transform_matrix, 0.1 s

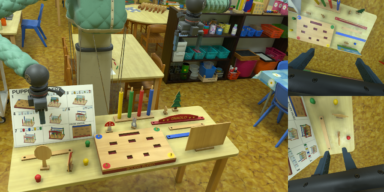R 830 -415 291, 0 0 -100, 100 3 0, 32. L 780 253 570, 0 0 -100, 0 100 0, 110. Camera 1790 -391 1006, -77 35 -53, 35 93 11
right matrix: -0.027 1.000 -0.003 0.830 1.000 0.027 0.000 -0.415 0.000 -0.003 -1.000 0.291; gripper: 0.032
left matrix: -1.000 -0.001 -0.002 0.780 -0.001 1.000 0.002 0.253 0.002 0.002 -1.000 0.570; gripper: 0.110

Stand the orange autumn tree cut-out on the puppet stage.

right matrix: 0.130 0.992 -0.004 0.840 0.992 -0.130 0.001 -0.425 0.000 -0.004 -1.000 0.238
left matrix: -1.000 -0.001 -0.001 0.780 -0.001 1.000 0.001 0.253 0.001 0.001 -1.000 0.570
